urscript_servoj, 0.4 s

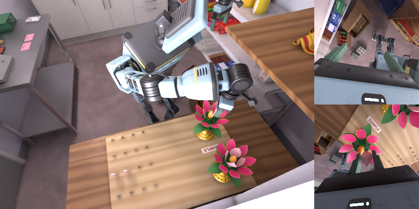R joints 145 8 -98 52 -64 110 15, 572 -90 270, -10 -6 -99, 51 -86 0, 32. L joints 64 129 11 124 148 -107 34, 213 363 341, 0 0 -100, 0 -100 0, 110. Torso joints 393. Base. Camera 737 -523 890, -49 34 -81, 65 76 -7
servoj([2.5380, 0.1389, -1.7186, 0.9115, -1.1153, 1.9136, 0.2628]) # right
rq_move(181) # right
servoj([1.1096, 2.2522, 0.1888, 2.1585, 2.5785, -1.8680, 0.5861]) # left
rq_move(0) # left
set_torso([0.393])
set_base([0.000, 0.000, 0.0000])

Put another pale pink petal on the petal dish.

servoj([2.4690, 0.1143, -1.7177, 0.9993, -1.1512, 1.8143, 0.2604]) # right
rq_move(188) # right
servoj([1.1124, 2.2498, 0.1863, 2.1582, 2.5779, -1.8691, 0.5860]) # left
set_base([0.000, 0.000, -0.0001])
